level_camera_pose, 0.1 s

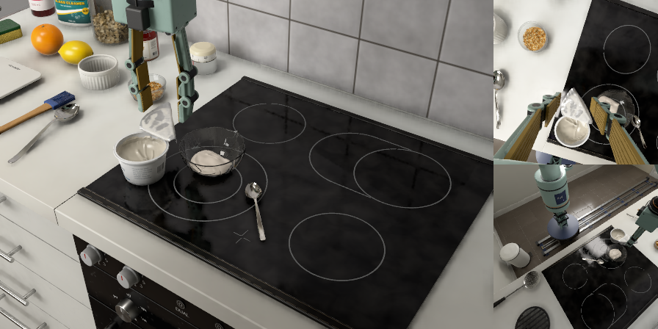R -158 598 979, 0 100 0, 90 0 -43, 74. Camera 1606, -1 60 80, 100 1 0
R461649495500600500590500457074

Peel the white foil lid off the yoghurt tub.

R461654495500600500590500457074
